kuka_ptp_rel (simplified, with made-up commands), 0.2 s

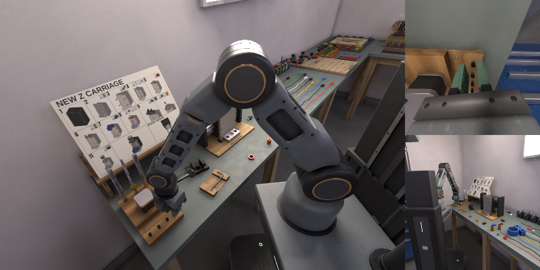R joints 10 32 115 -1 32 -63, 463 -70 55, 1 -1 -100, -80 59 -1, 20. Torso joints 480. Base. Camera 337 301 637, 0 -80 -61, -100 6 -8

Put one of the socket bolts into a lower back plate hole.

PTP_REL {A1 0.24, A2 1.56, A3 0.28, A4 -0.08, A5 -1.85, A6 -0.15}
GRIP(17.0)
